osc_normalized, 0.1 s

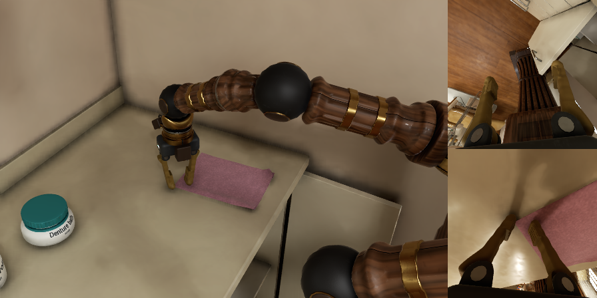R 448 -607 917, 0 0 -100, -100 -5 0, 25. L 430 -4 1034, 0 0 -100, 0 -100 0, 100. Camera 648 262 1631, -27 -77 -58, -95 32 2

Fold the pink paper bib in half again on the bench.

[-0.016, -0.001, -0.004, 0.000, 0.000, 0.000, 0.97, 0.000, 0.000, 0.000, 0.000, 0.000, 0.000, -1.00]
